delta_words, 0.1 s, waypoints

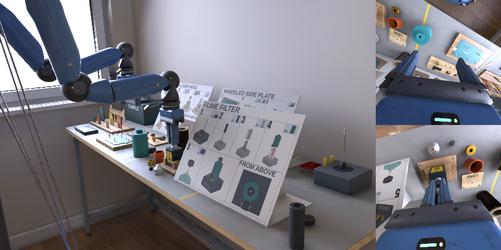R -72 333 1188, 0 100 0, -56 0 83, 13. L -268 218 1439, 0 100 0, -76 0 65, 94. Base. Camera 1208, -1 23 97, 100 5 0

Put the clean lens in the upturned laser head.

R down 4 ccw 1 close 3 L right 0
